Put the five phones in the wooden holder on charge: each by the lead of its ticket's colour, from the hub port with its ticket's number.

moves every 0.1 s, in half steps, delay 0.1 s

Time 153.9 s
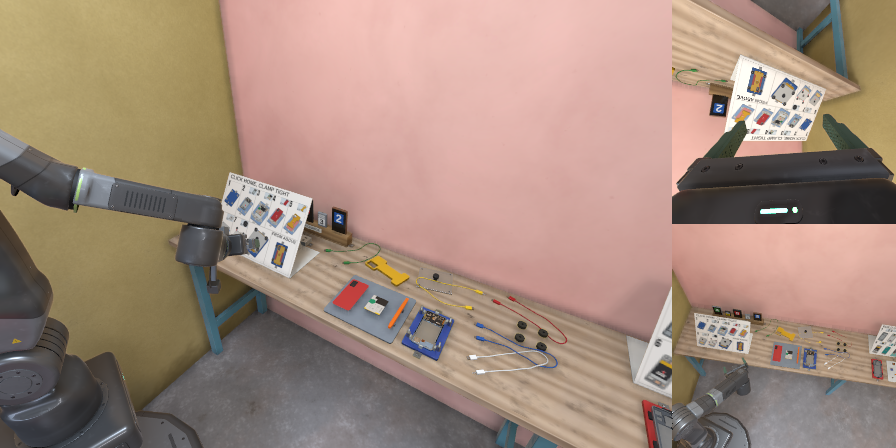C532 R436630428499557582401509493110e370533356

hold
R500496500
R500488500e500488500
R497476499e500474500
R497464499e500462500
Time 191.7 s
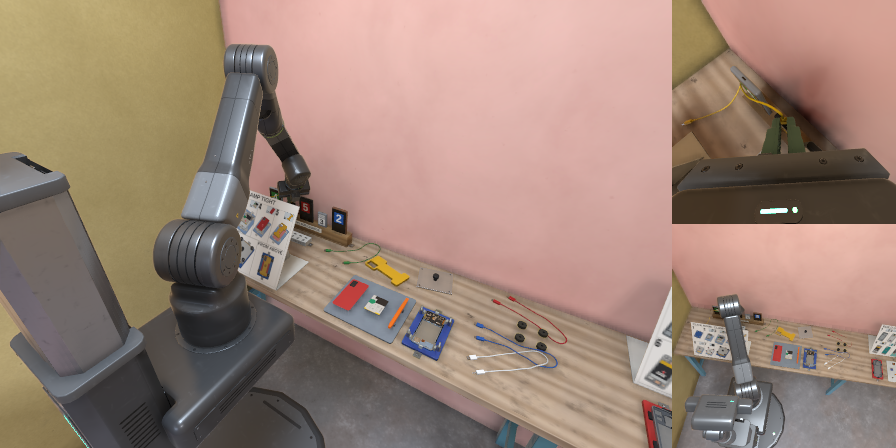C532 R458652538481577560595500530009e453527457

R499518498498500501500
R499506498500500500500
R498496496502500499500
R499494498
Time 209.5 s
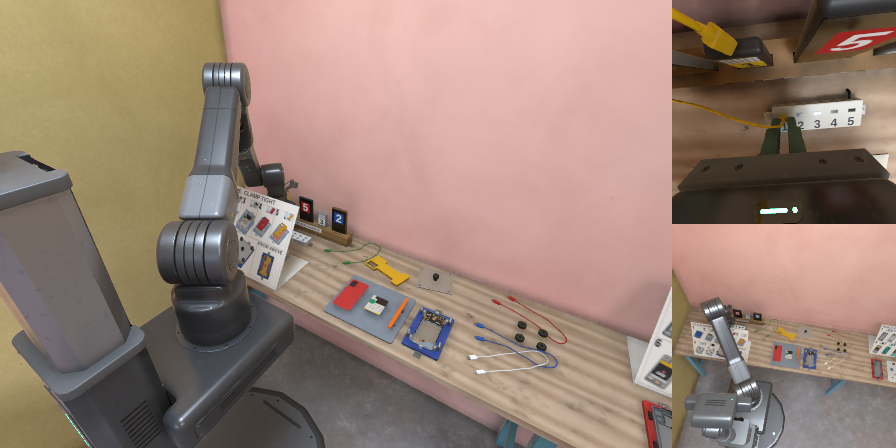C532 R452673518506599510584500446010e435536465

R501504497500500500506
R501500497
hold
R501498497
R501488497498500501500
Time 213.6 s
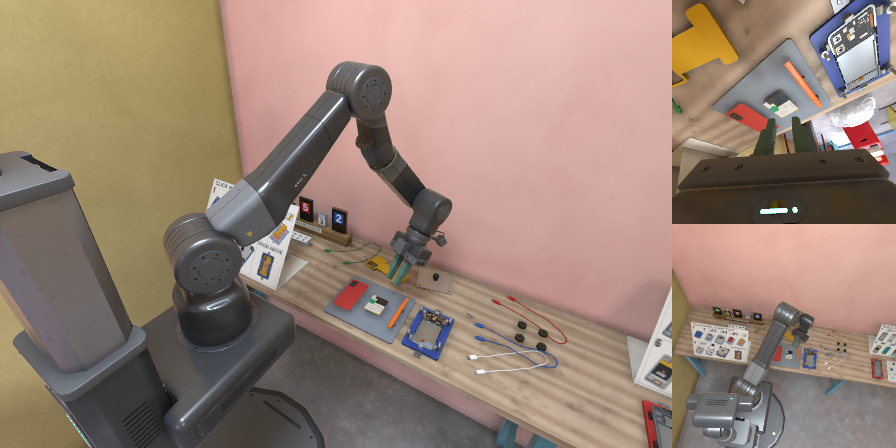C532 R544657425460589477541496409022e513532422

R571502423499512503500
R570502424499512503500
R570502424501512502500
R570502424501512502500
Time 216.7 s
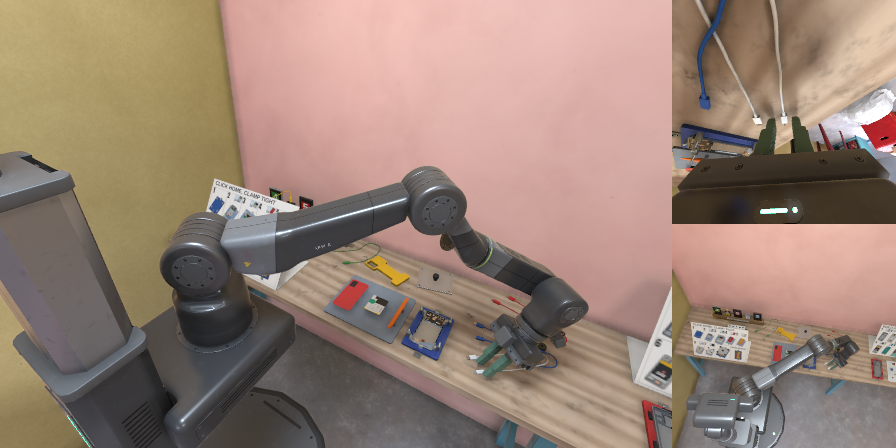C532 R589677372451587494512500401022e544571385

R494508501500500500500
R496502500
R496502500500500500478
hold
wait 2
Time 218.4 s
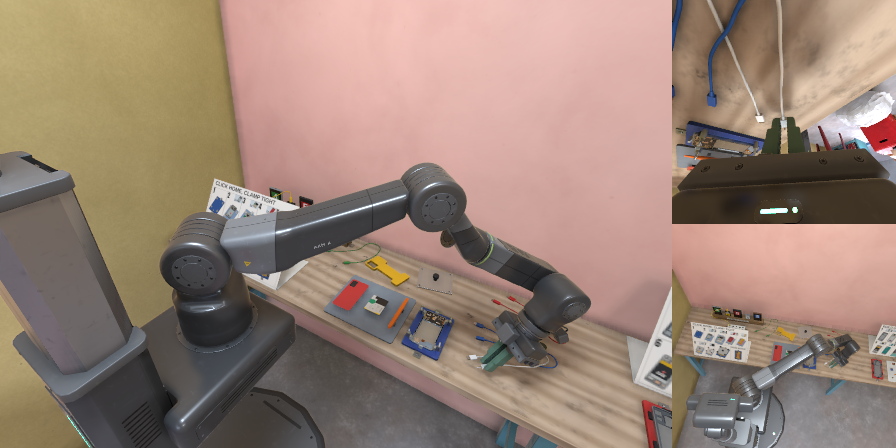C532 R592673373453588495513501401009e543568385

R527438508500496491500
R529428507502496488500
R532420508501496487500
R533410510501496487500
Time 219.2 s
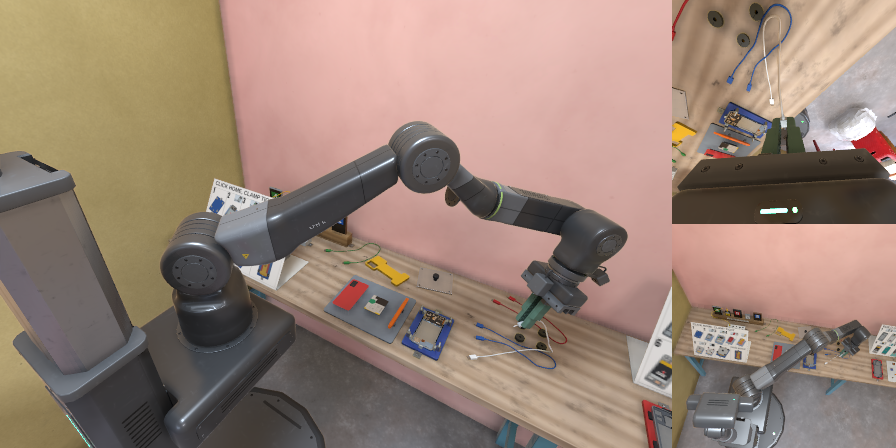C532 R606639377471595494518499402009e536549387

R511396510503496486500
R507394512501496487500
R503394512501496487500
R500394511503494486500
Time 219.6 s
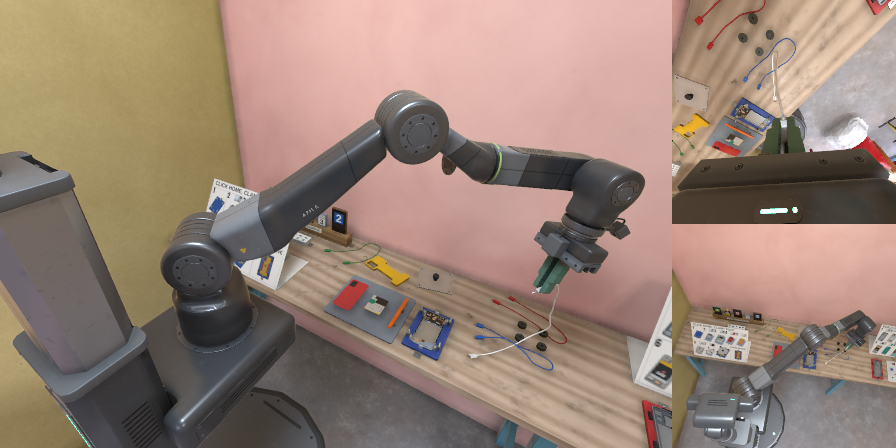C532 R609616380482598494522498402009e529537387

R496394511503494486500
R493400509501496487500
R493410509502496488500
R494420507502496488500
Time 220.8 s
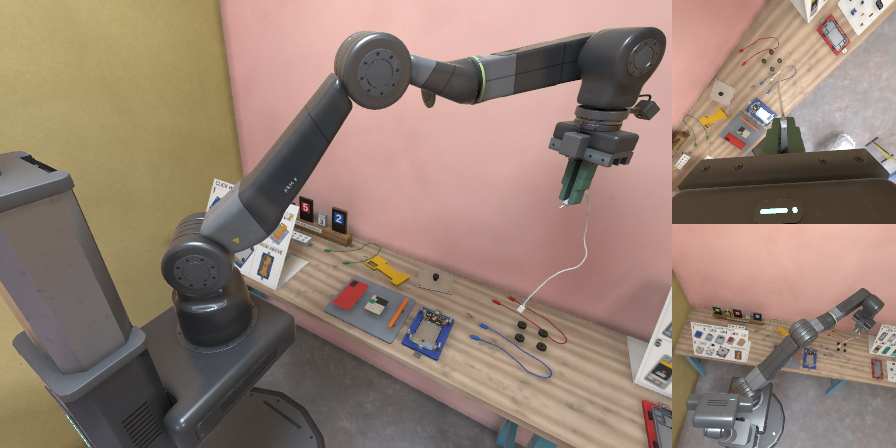C532 R608570385504600496529495404009e513517387

hold
hold
hold
hold
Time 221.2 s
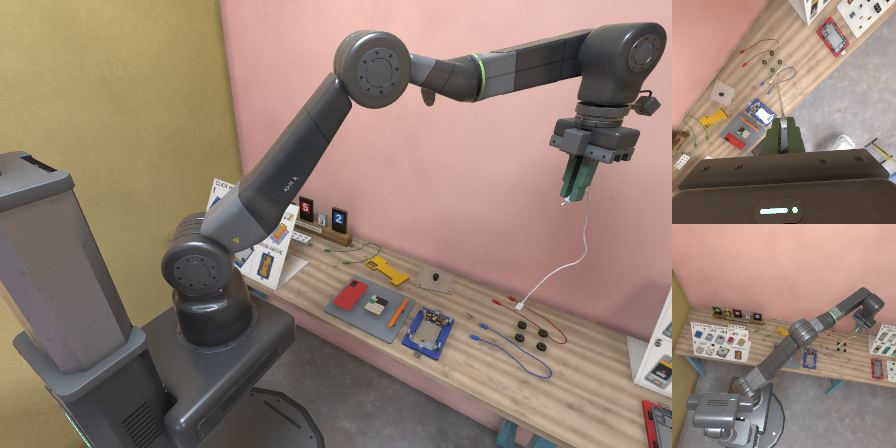C532 R608569385504600496529495404009e513517387

hold
hold
hold
hold
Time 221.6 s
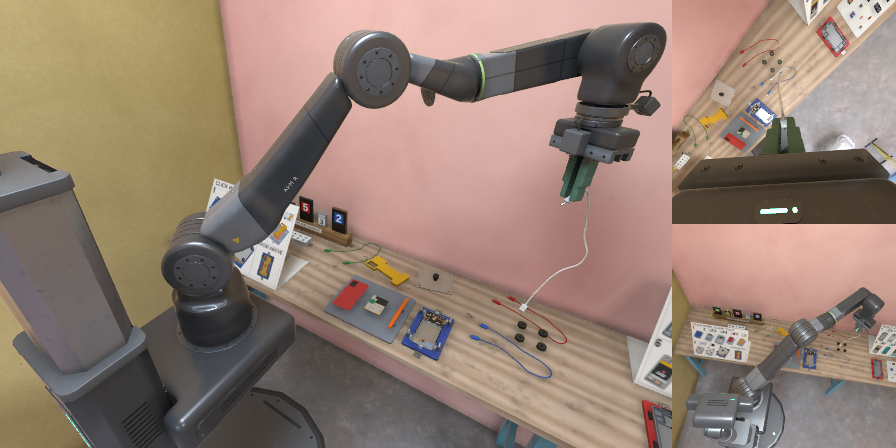C532 R608569385504600496529495404009e513517387

hold
hold
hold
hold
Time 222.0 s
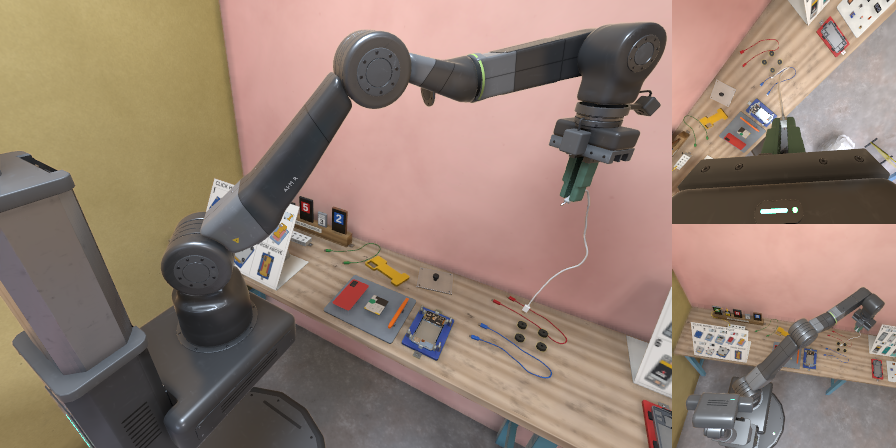C532 R608569385504600496529495404009e513517387

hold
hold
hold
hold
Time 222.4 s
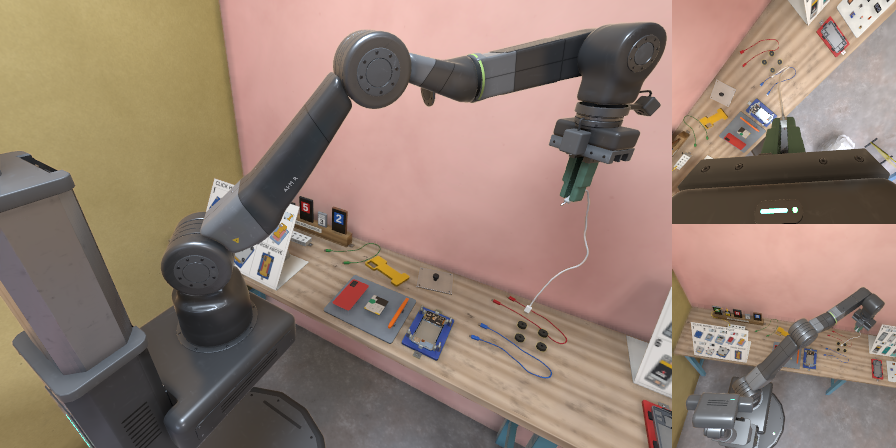C532 R608569385504600496529495404009e513517387

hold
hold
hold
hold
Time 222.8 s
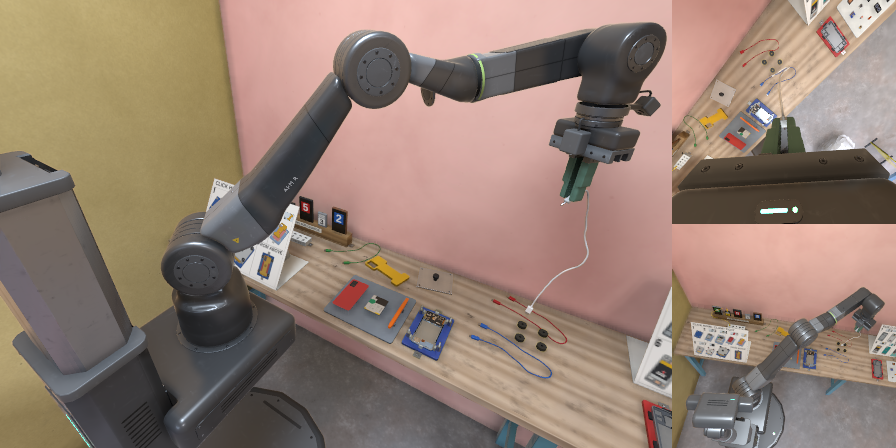C532 R608569385504600496529495404009e513517387

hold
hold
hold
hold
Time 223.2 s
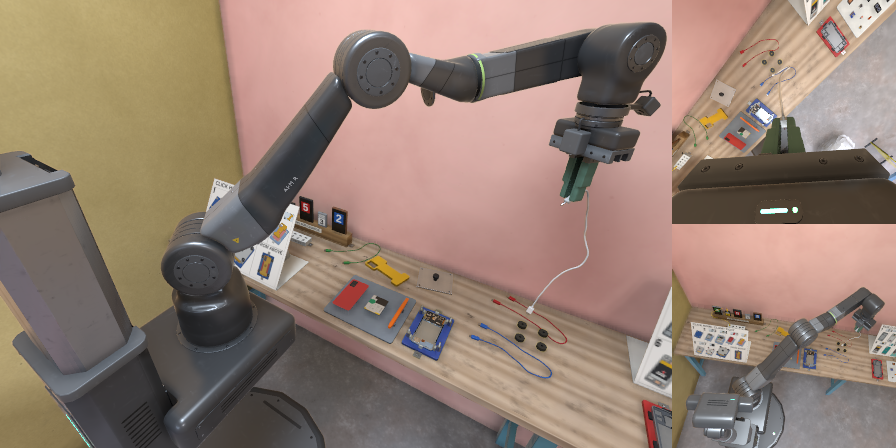C532 R608569385504600496529495404009e513517387

R496498500
R492498501502498499500
R488500503
R481500506506496498500
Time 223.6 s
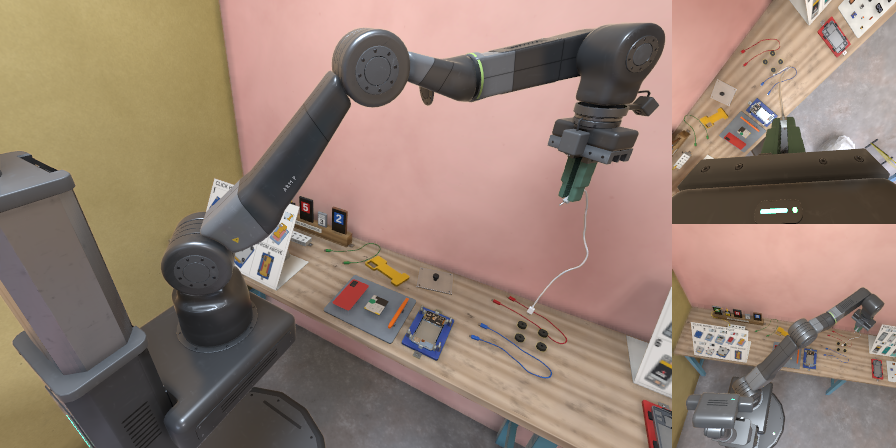C532 R607569385505600497530496405009e511516387

R474502511508492499500
R467500514510490498500
R460504519512488497500
R452502525513486494500
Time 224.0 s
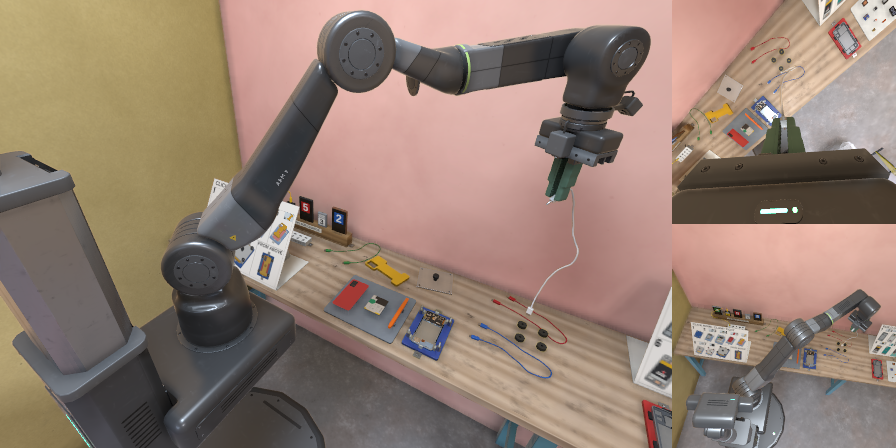C532 R602570388506600503535501406009e506511386

R443502529515484494500
R434502533519480494500
R428504535521478493500
R421502539523478492500
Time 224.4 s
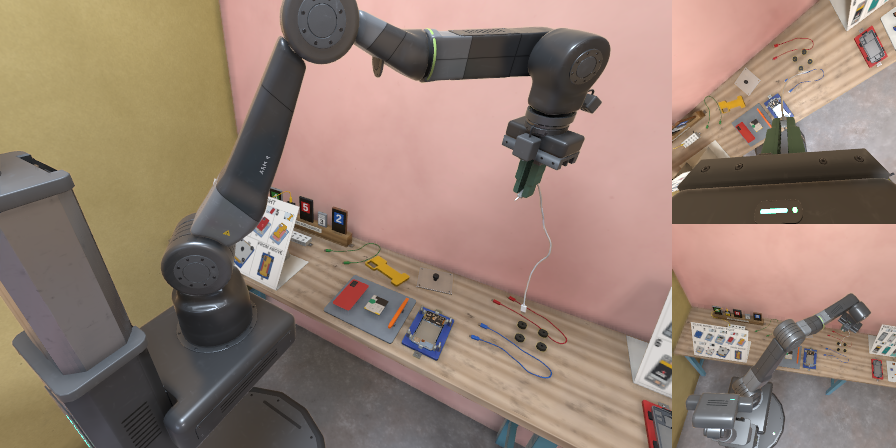C532 R589571395509598517548511413009e493502384

R412502544525476492500
R409502546526474489500
R407500547526474489500
R405500548526474489500
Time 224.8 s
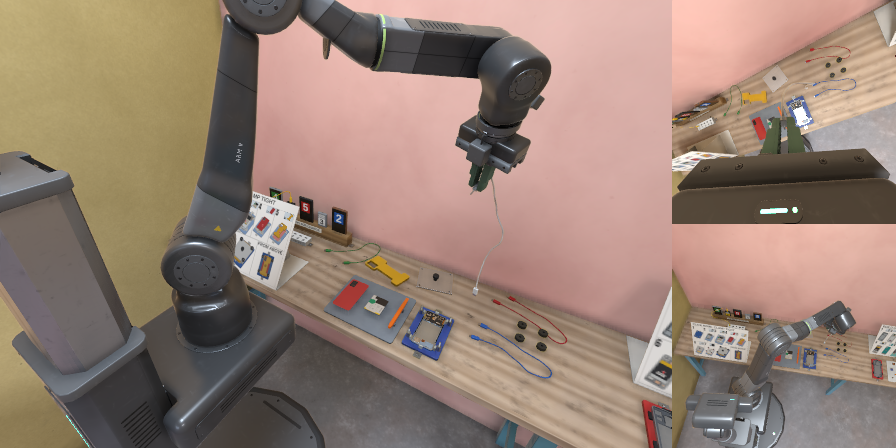C532 R570572404512592537564521426009e476493382

R405500548526476489500
R406500549526476489500
R404500550525474487500
R404502550525474487500
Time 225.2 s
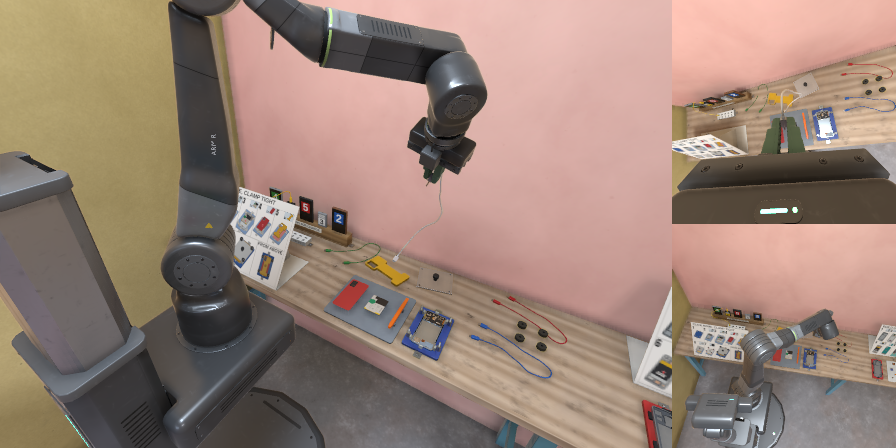C532 R550573415511582556579527445009e458489379

R406502549524476485500
R408508549524476485500
R410514548521478484500
R415520545521480482500
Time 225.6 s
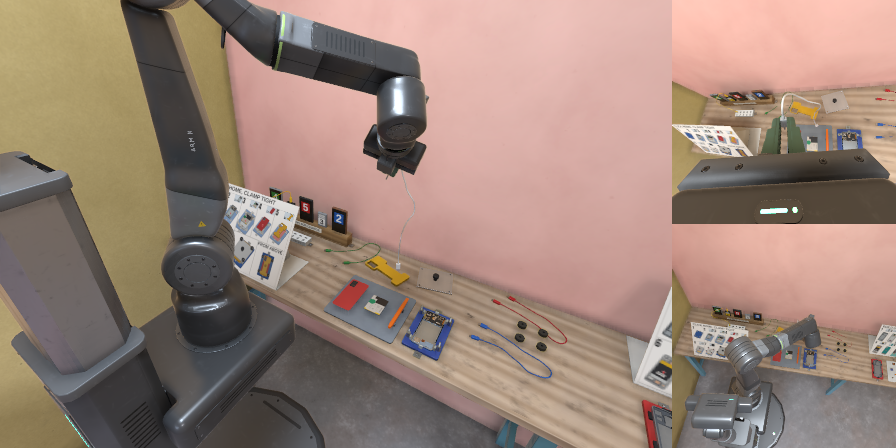C532 R527575427509568573591524467009e441487375

R421526543518480481500
R431534541516482482500
R438542542513482484500
R447548543511484484500
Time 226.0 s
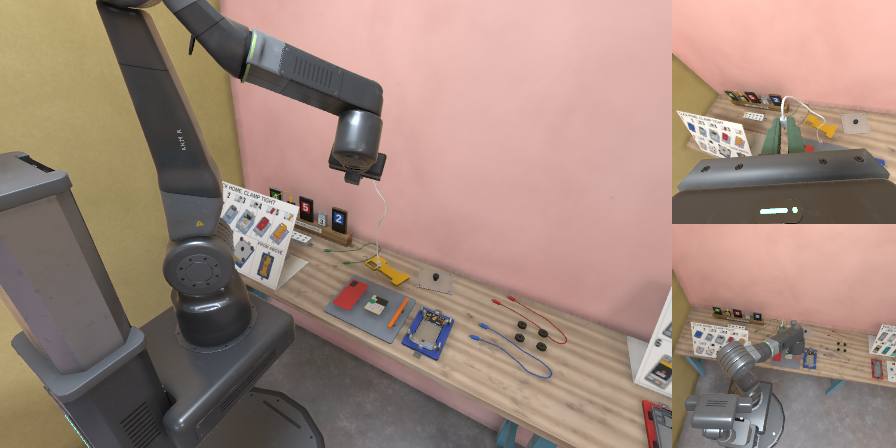C532 R511582437507557582597514483009e437487374

R452552545510486487500
R460556548506486489500
R468560551504486489500
R476562554503488492500
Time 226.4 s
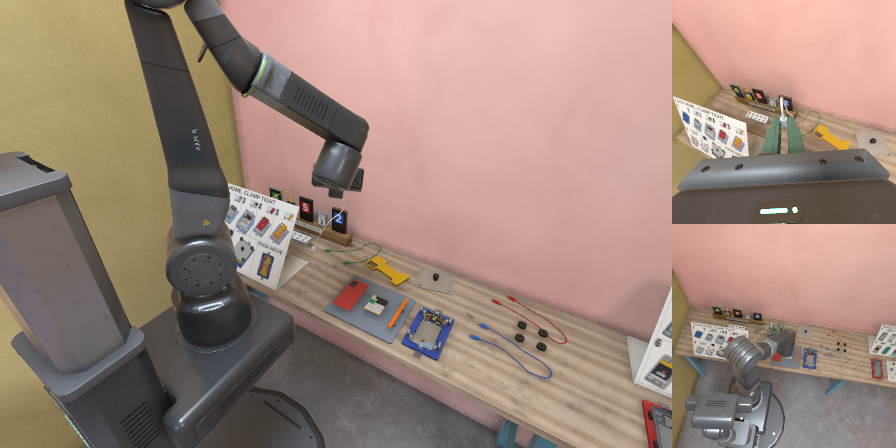C532 R503593446503553585600506492009e444487377

R483562557501490493500
R486560563500490496500
R488558568499488498500
R491556574499488498500
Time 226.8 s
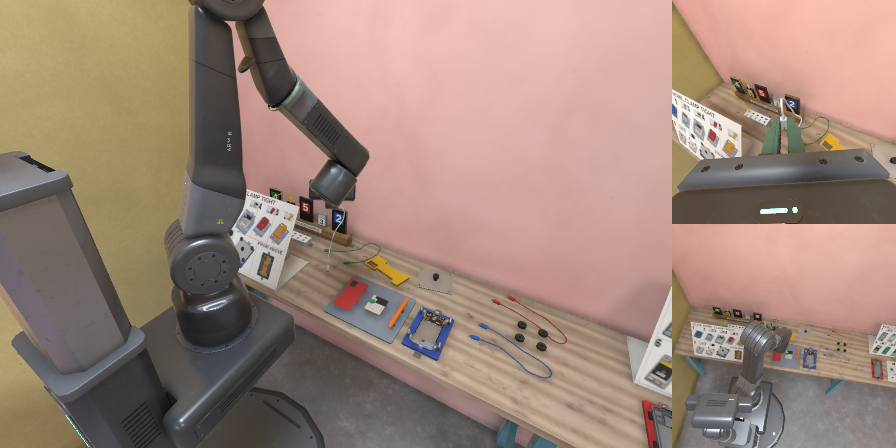C532 R499607459499552586600502500009e462490387

R493552579500488500500
R492548582500488500500
R490546583500488500500
R487546582502488499500
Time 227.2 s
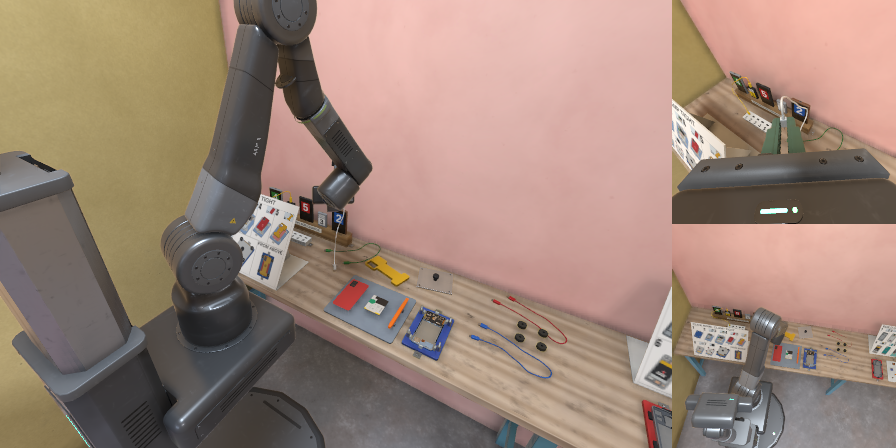C532 R497618477491552585600502510009e476498404

R486544583502488499500
R485544581502490499500
R485544576502490499500
R486544569502490499500
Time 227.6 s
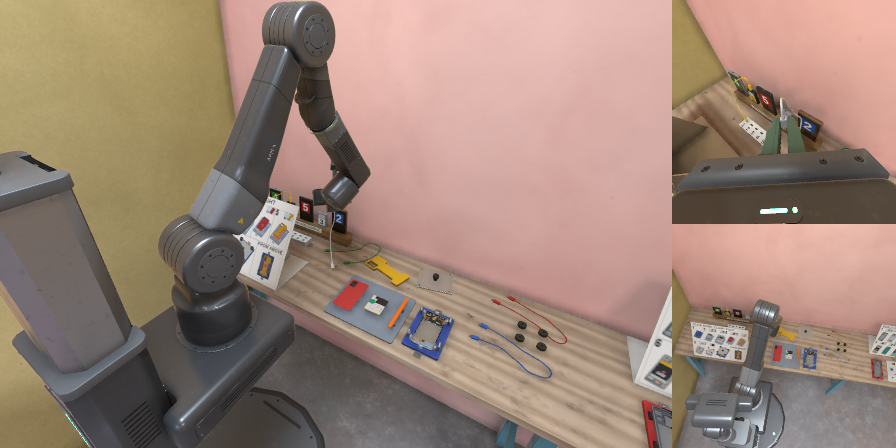C532 R494629495484552584598501518009e483508420

R488542564502490499500
R488538558502492499500
R489534550502494499500
R490532542502494499500
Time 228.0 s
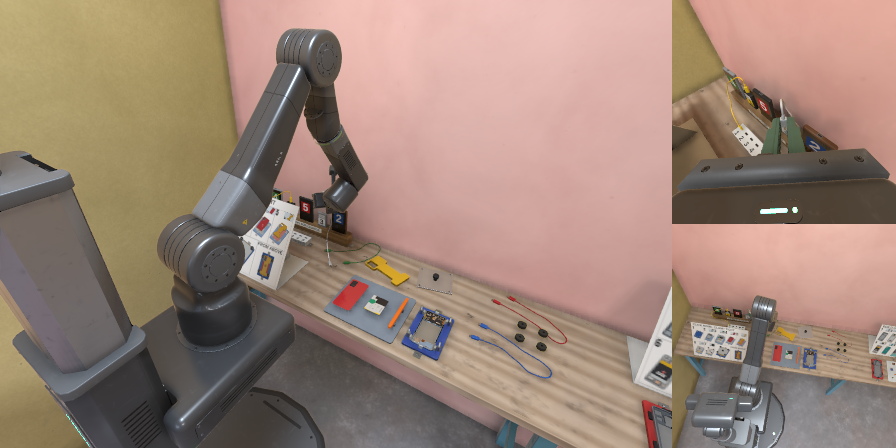C532 R492638509478551583597500525009e487518433

R491528534502494499500
R491524526502496499500
R493520518
R497514512500498500500
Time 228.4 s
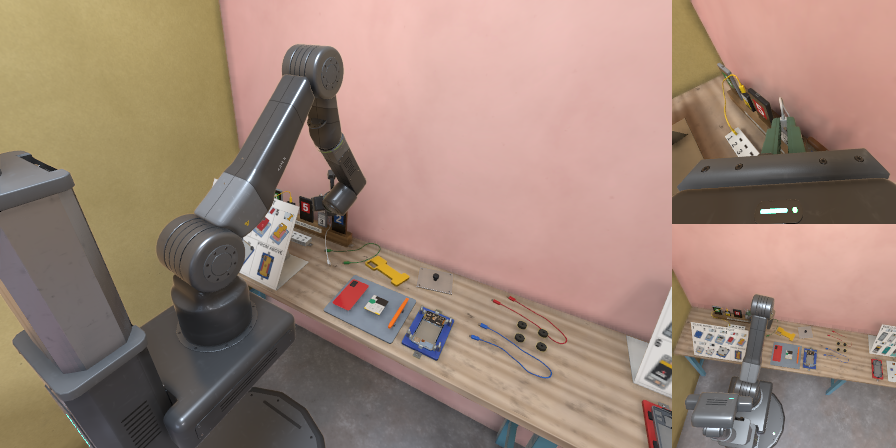C532 R490644517475550583596500529009e488525441

R497512508
R499508503
R500504500
hold
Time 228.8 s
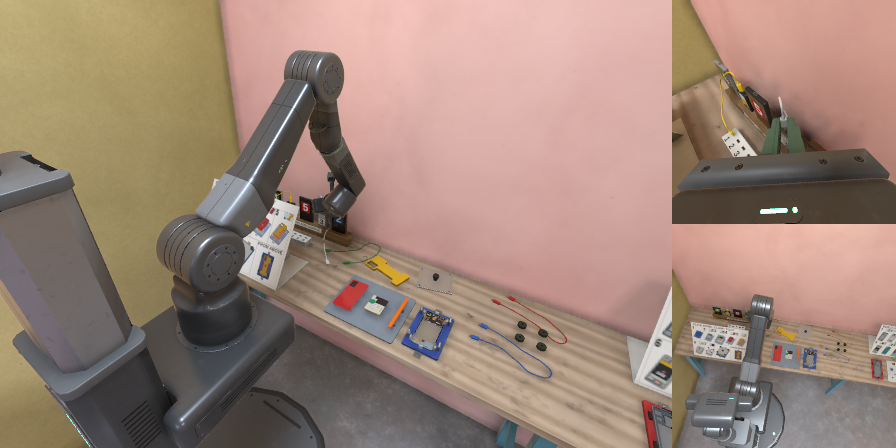C532 R489647518475550583596500530009e489528443

hold
hold
hold
hold
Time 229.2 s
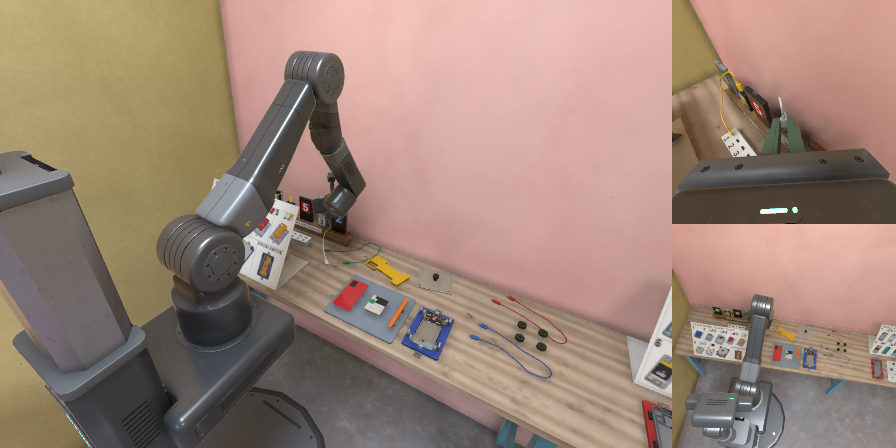C532 R490647518475550583596500529009e489528443

R499500498
hold
hold
hold
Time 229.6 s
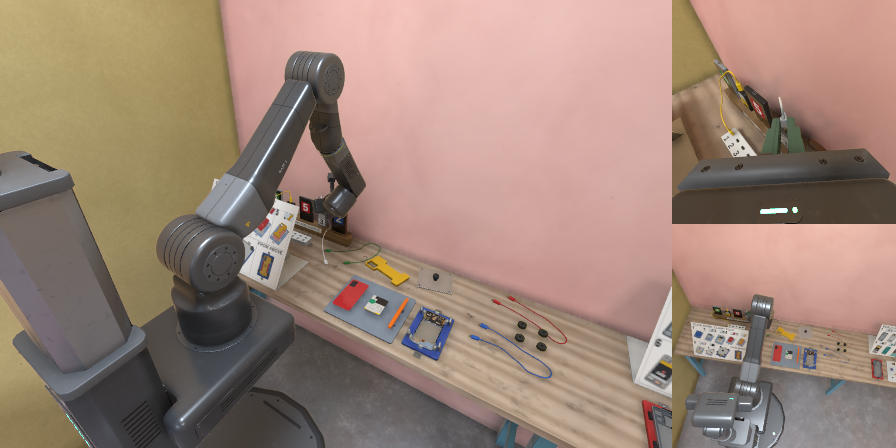C532 R490647518475550583596500529009e489528443

hold
hold
hold
hold
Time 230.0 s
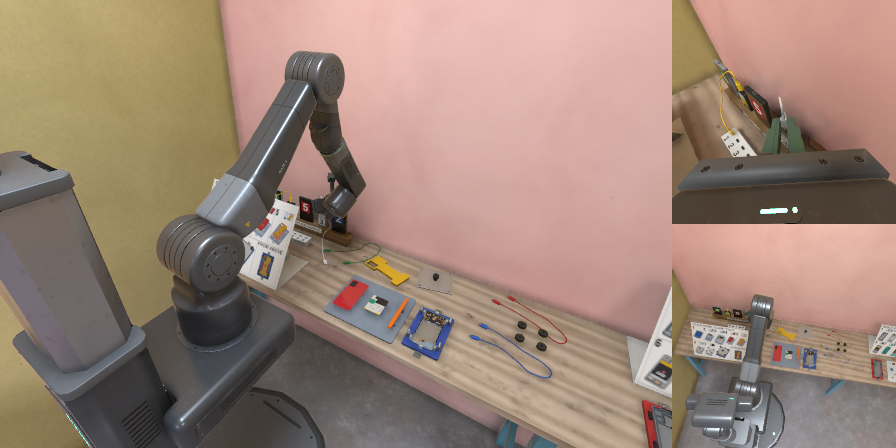C532 R490647518475550583596500529009e489528443

hold
hold
hold
hold
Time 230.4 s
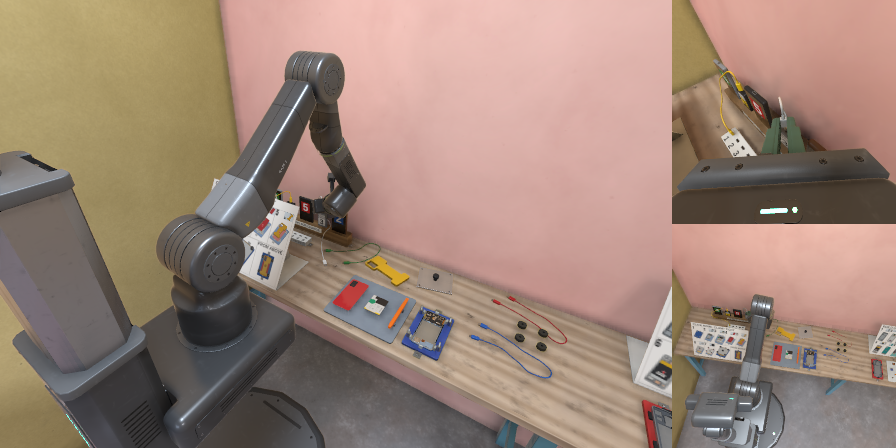C532 R490647518475550583596500529009e489528443

hold
hold
hold
hold
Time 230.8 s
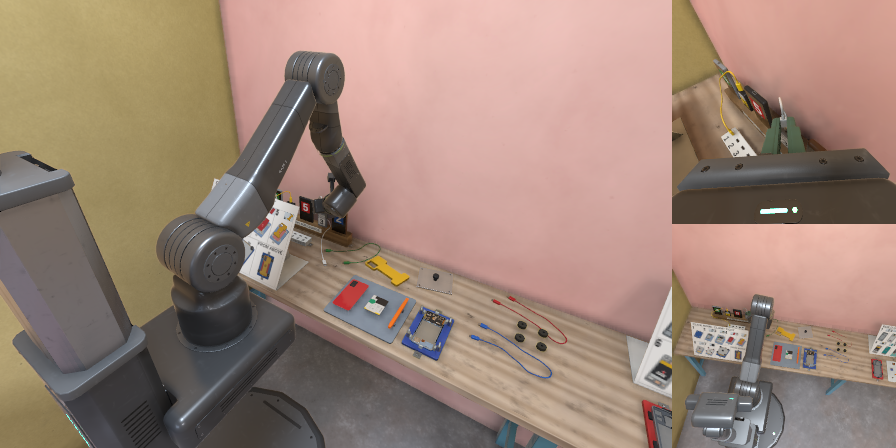C532 R490647518475550583596500529009e489528443

hold
hold
hold
hold
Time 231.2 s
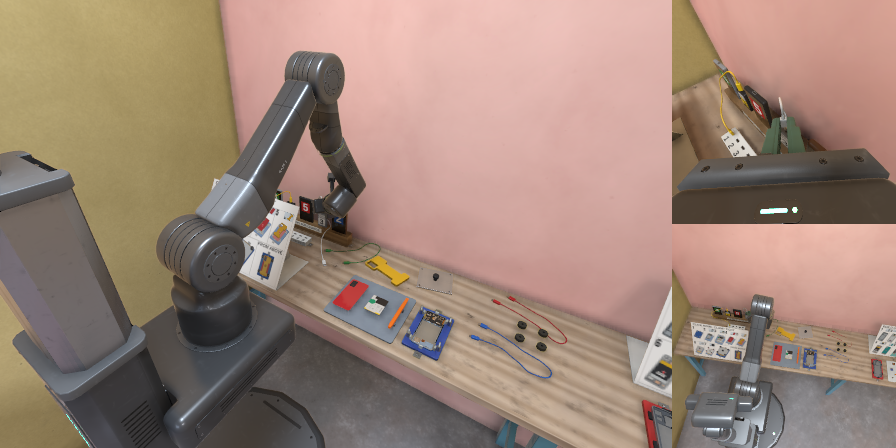C532 R490647518475550583596500529009e489528443

R499500498502498499500
hold
R502504499
R500506500501500502500
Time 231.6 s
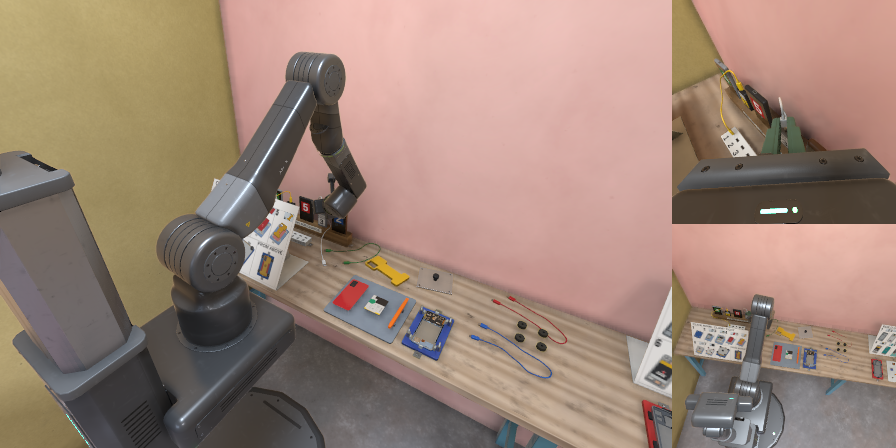C532 R490648518474550583595499530009e489529444

R500510500
R500514500500500500500
R499518498497500499500
R497518499
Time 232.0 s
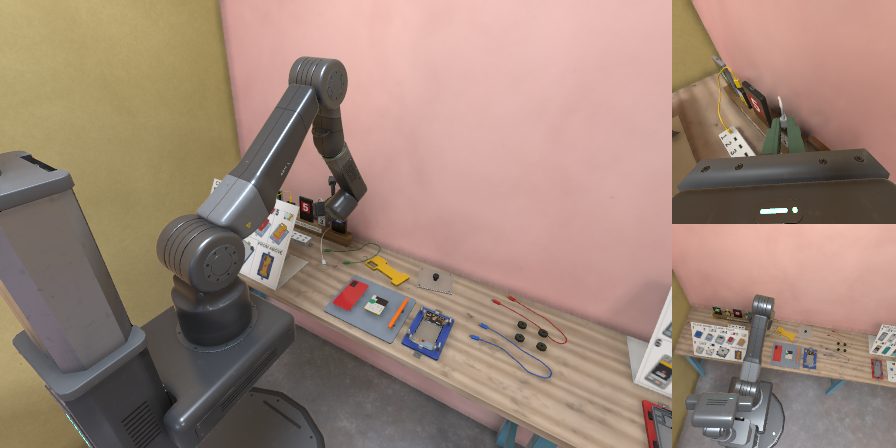C532 R490651519474550583595500530009e491532445

R498514501497500499500
R498510501
R497508499
hold
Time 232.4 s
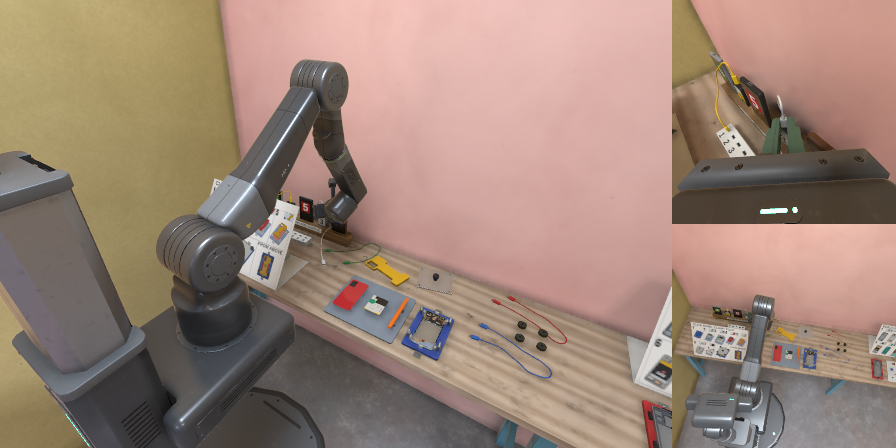C532 R490652519474550583595500530009e491533446

hold
R497512499
R497514499495500498500
R498520501493500499500
R498526501490500498500
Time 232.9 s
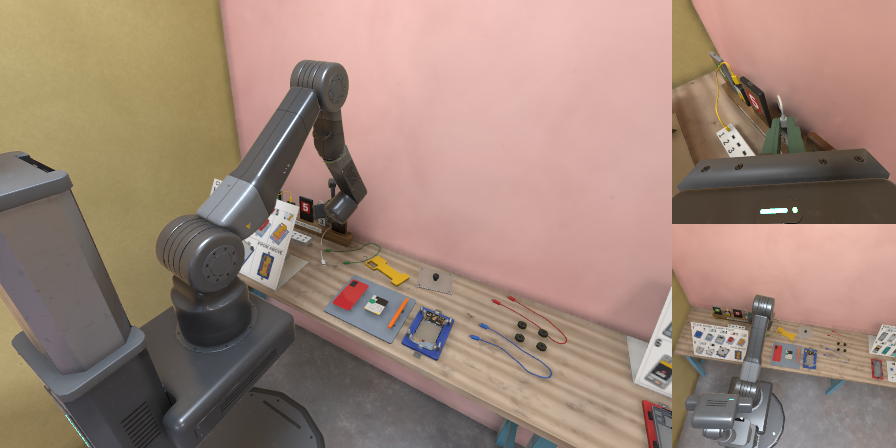C532 R490652519474550583595500530009e491533446

R498530501
R498532501
R498534501
hold
hold
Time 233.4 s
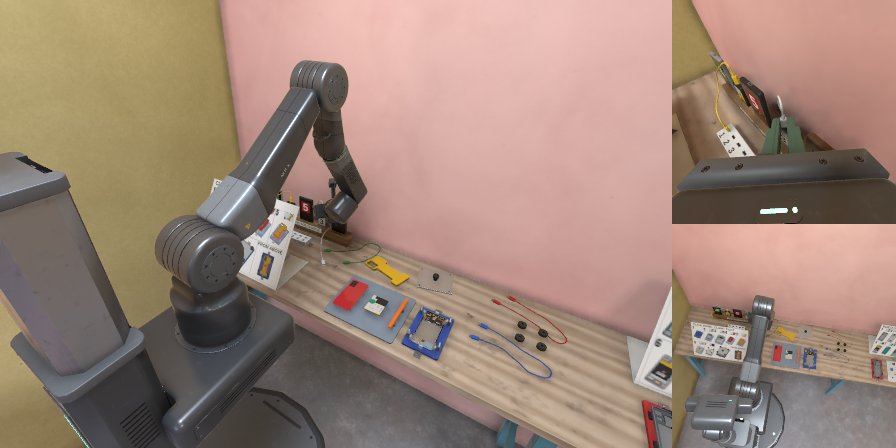C532 R490652519473550583595500531009e492533446

R498524501492500497500
R500514500495500498500
R500504500497500499500
R499494498500500500500
R499492498
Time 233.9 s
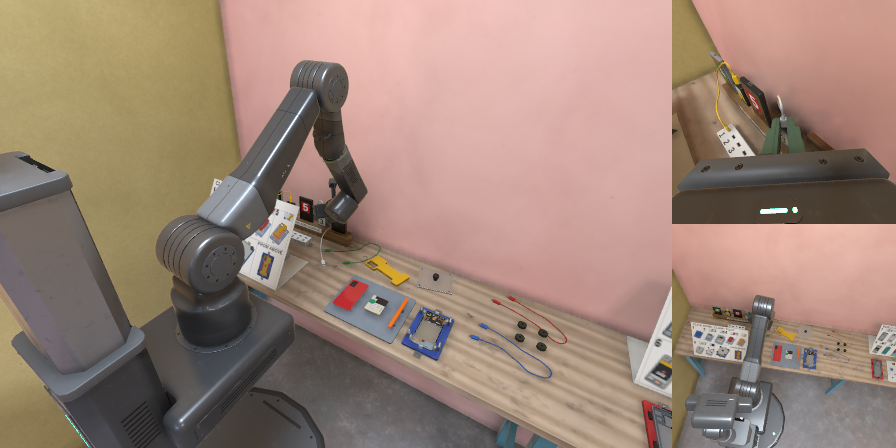C532 R490652519473550582595500531009e491533445

hold
hold
hold
R499500498
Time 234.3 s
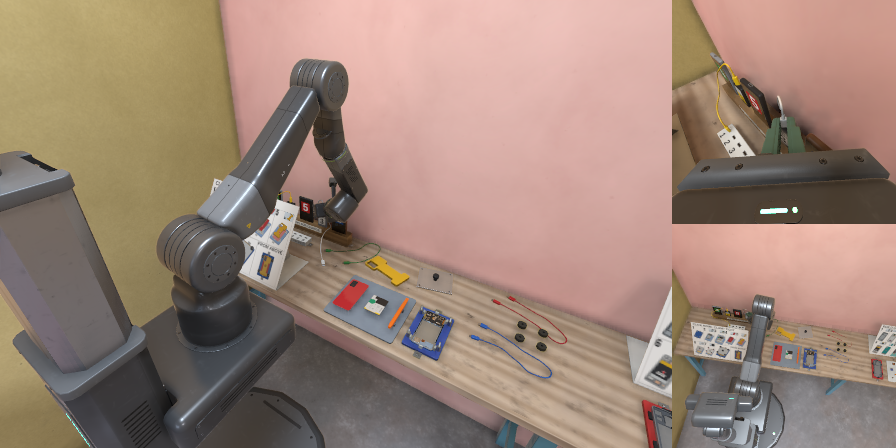C532 R490652519473550582595500531009e491532445

R499504498502500499510
hold
hold
hold
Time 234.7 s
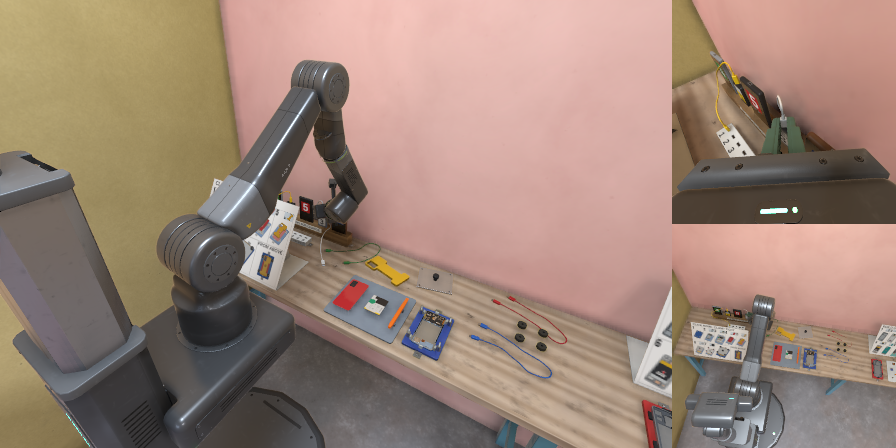C532 R490652519473549583595500531015e492533446

hold
R500494496
R502490488
R506480478
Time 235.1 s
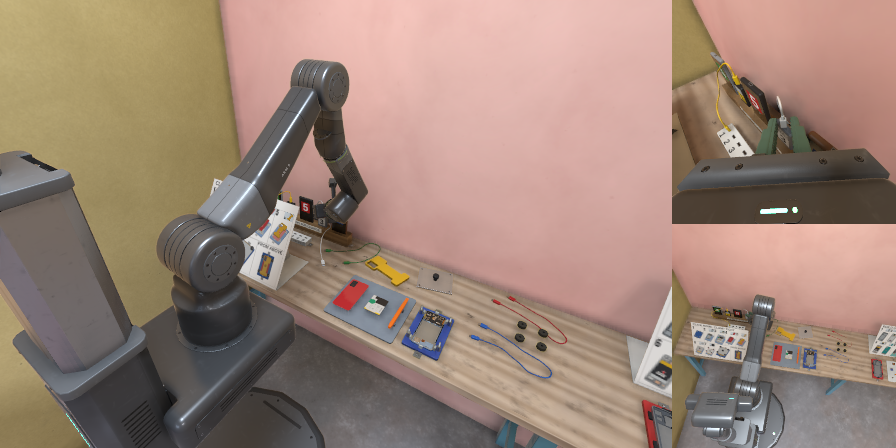C532 R490651518473549583595500531019e492532445

R509472470
R511460465
R511448465
R509440466
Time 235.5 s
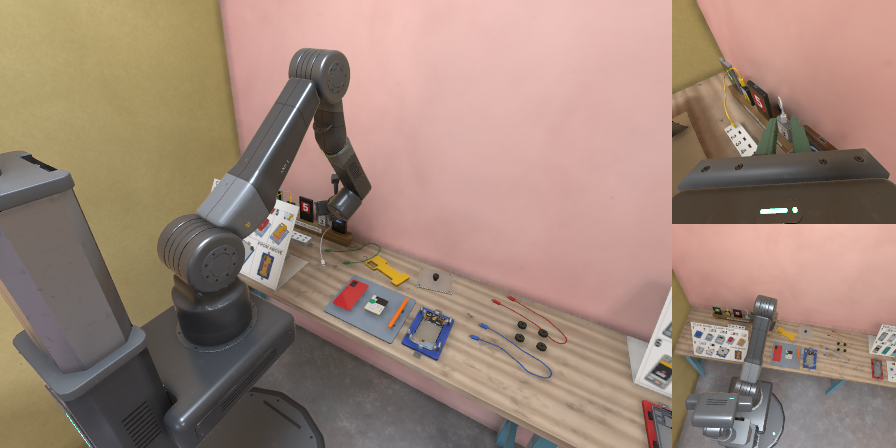C532 R493644512473549583595500531019e491527440

R507440471
R504454479
R503472486
R502486495
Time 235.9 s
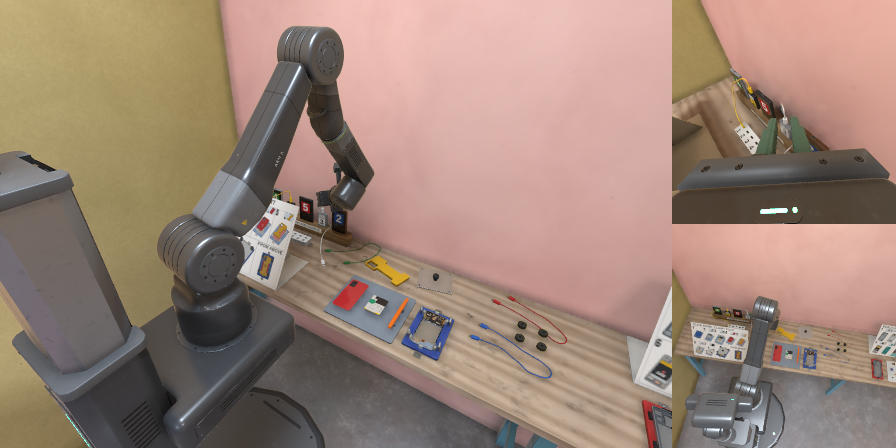C532 R494633506473549583595500531019e488517431

hold
hold
hold
R498502494496500500506
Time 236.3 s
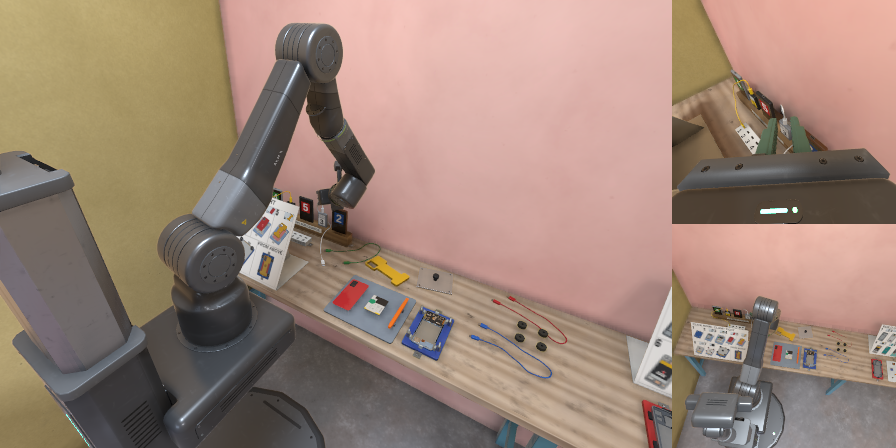C532 R494632506473549583595500531019e487515430

R498506490488498498500
R497512484480496498500
R496518480472496497500
R496522476467496495500
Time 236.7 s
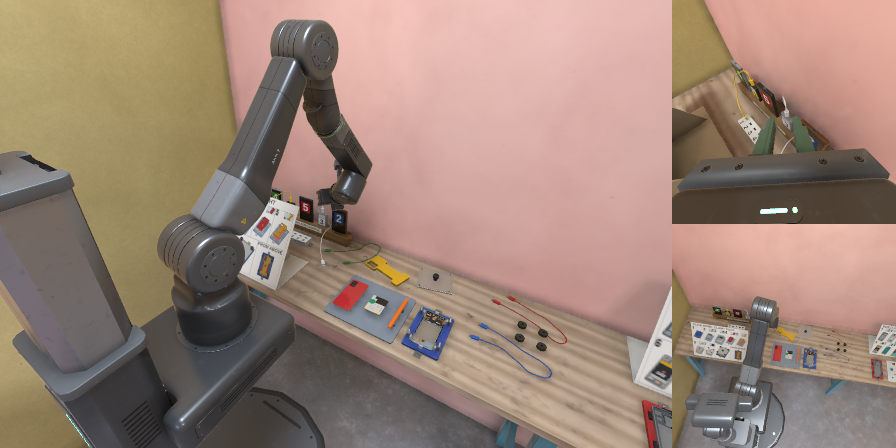C532 R494634503472559576594502533025e485514430

R496524471464496492500
R496524471462496493500
R497524473462498493500
R497526473464498492500
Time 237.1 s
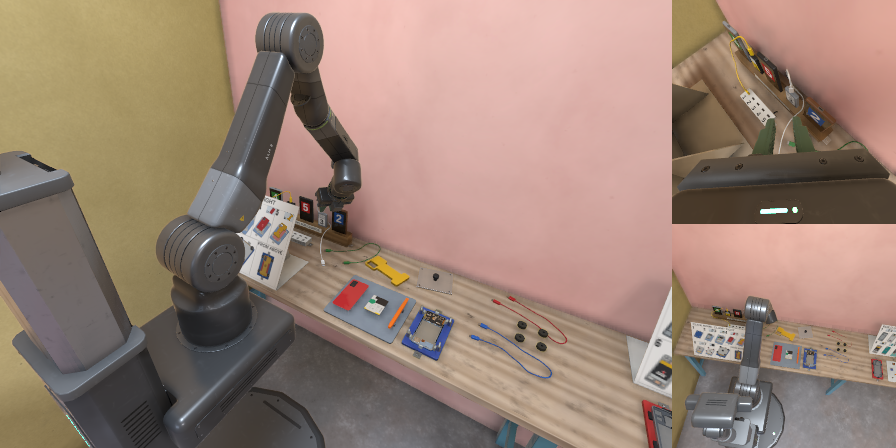C532 R494640497473578556594507534025e478511431

R496526471463496490500
R496524471463496490500
R496524471465498489500
R498524470465500489500
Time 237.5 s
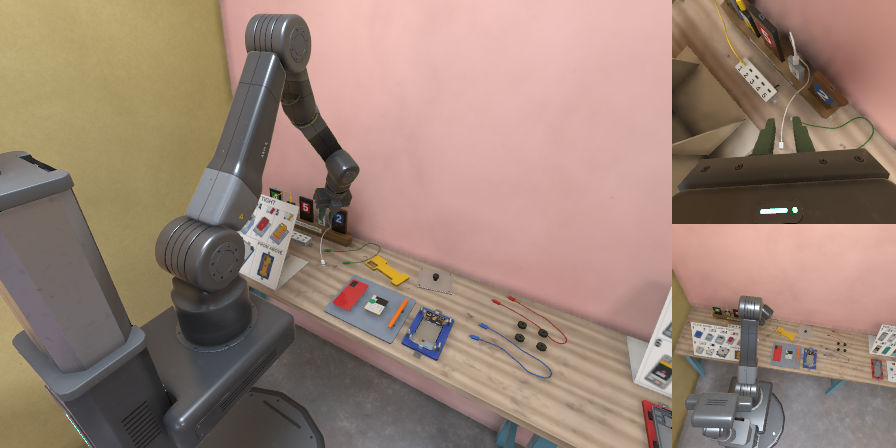C532 R493645492478592532593510534025e472512435

R496522471463500490500
R496522471464498487500
R496522471464498487500
R497520473464500487500
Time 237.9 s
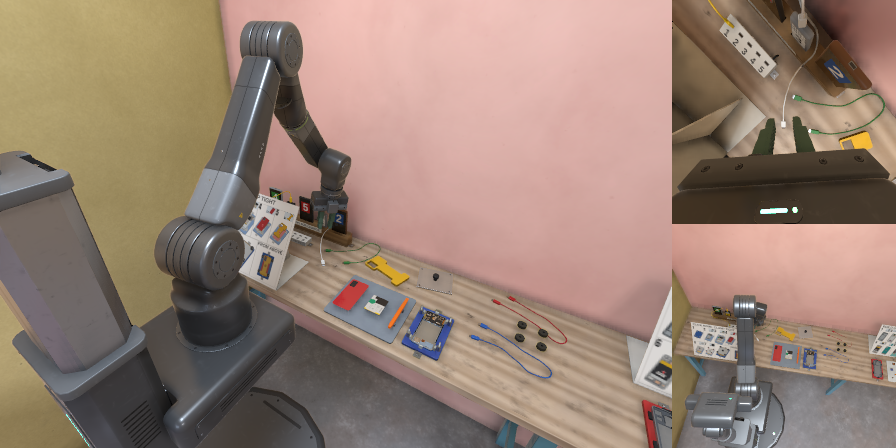C532 R492651486486599506594511532025e467515441

R499520472466500486500
R499520472466500486500
R497522473465500485500
R497522477467500484500
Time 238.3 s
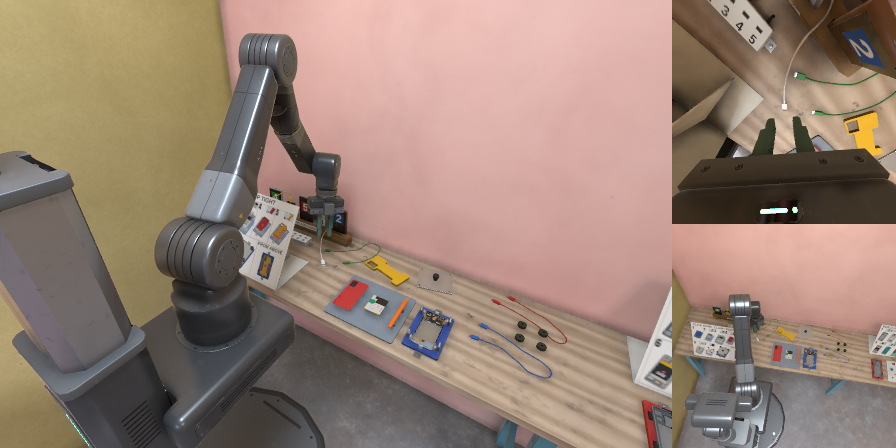C532 R492655480496598479595510529025e464521449

R498522479467500484500
R498522479467500484500
R499524483467500484500
R499524487469500483500
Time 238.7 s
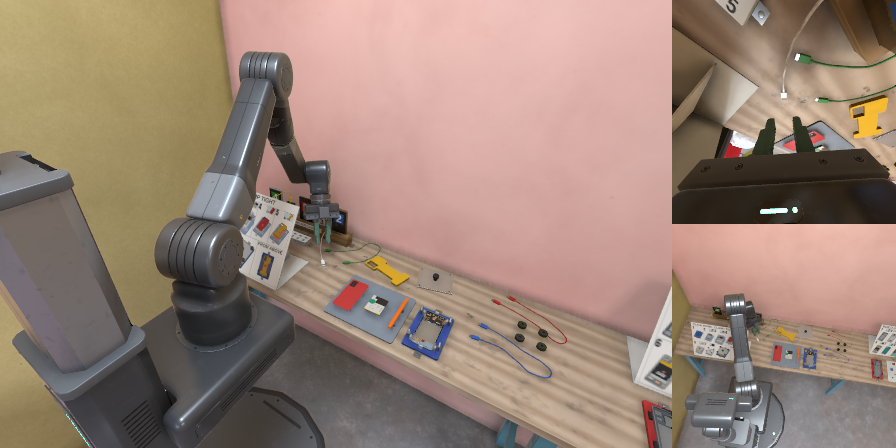C532 R492661476508589455596505527025e460530458

R499522492472500486500
R499516494480498489500
R500510496488500492500
R500504496494500496500
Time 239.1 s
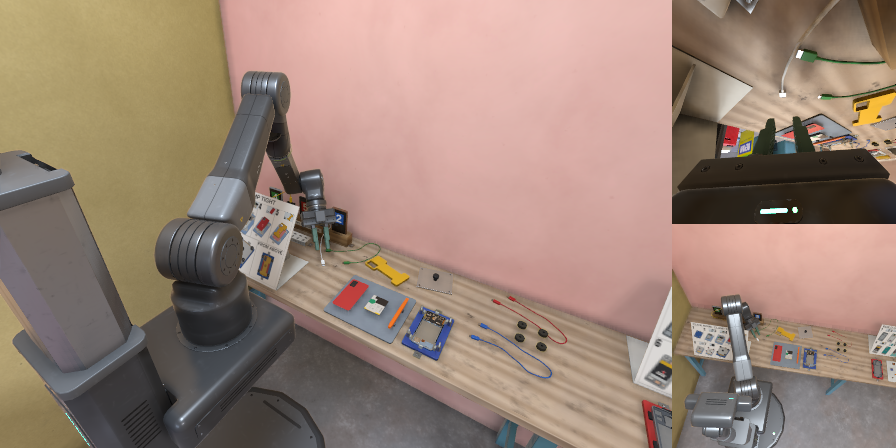C532 R492665474517578439596501527025e458541466

hold
hold
hold
R499506498500502500500
R499516498500504500500
